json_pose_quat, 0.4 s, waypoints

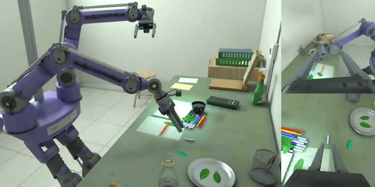R 687 68 65, 53 0 -85, 1 -100 0, 27. L 444 253 457, 27 -90 -36, -96 -28 0, 80. Camera 896 -767 617, -40 83 -40, 91 41 -6
{"right": {"position": [0.687, 0.068, 0.065], "rotation": [0.001, -0.961, -0.003, -0.276], "gripper": 0.027}, "left": {"position": [0.444, 0.253, 0.457], "rotation": [0.340, 0.660, -0.492, 0.455], "gripper": 0.080}}

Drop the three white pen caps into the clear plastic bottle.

{"right": {"position": [0.716, 0.069, 0.016], "rotation": [-0.001, -0.960, 0.001, -0.280]}, "left": {"position": [0.443, 0.253, 0.457]}}
